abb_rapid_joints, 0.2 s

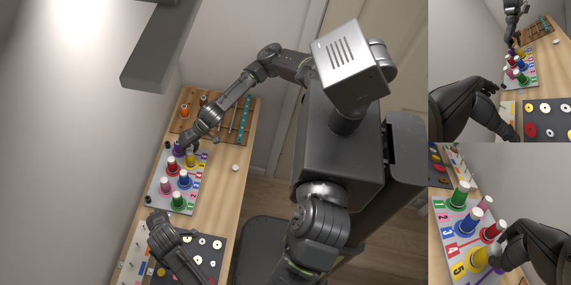R joints 43 51 -76 108 31 -46 41, 474 -150 104, 0 0 -100, 88 48 0, 15, tips 13 20 104, 13 57 105, 5 37 53, -8 35 47, -18 35 43. L joints 17 47 -26 115 63 -69 -19, 452 188 196, 0 0 -100, -57 82 0, 81, tips 13 10 103, 18 -89 104, 3 -89 105, -11 -90 102, -24 -88 86. Torso joints 819. Base. Camera 236 504 1201, 12 -54 -83, -98 -21 0
T_ROB_R: MoveAbsJ [42.6,50.8,-75.9,107.6,30.9,-45.9,40.6], vmax, fine, tool0;
T_ROB_R: g_MoveTo 15.2;
T_ROB_R: Set_thumb [12.7,19.5,104.4];
T_ROB_R: Set_index [12.8,57.1,105.5];
T_ROB_R: Set_middle [5.0,37.5,53.0];
T_ROB_R: Set_ring [-8.4,35.0,47.2];
T_ROB_R: Set_little [-18.3,35.2,42.6];
T_ROB_L: MoveAbsJ [17.5,47.1,-25.5,115.1,63.4,-69.3,-19.1], vmax, fine, tool0;
T_ROB_L: g_MoveTo 80.6;
T_ROB_L: Set_thumb [12.6,10.3,103.3];
T_ROB_L: Set_index [17.7,-89.0,104.3];
T_ROB_L: Set_middle [3.3,-89.5,105.3];
T_ROB_L: Set_ring [-10.6,-90.1,102.1];
T_ROB_L: Set_little [-23.7,-87.8,85.8];
Set_torso [818.9];
Set_base [0.0,0.0,0.0];

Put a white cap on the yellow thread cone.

T_ROB_R: MoveAbsJ [42.4,50.6,-76.0,107.3,30.6,-45.6,40.7], vmax, fine, tool0;
T_ROB_R: g_MoveTo 17.5;
T_ROB_R: Set_thumb [12.7,17.6,104.4];
T_ROB_R: Set_index [13.3,59.1,105.5];
T_ROB_R: Set_middle [5.0,37.5,52.9];
T_ROB_R: Set_ring [-8.6,35.2,47.1];
T_ROB_R: Set_little [-18.1,35.3,42.5];
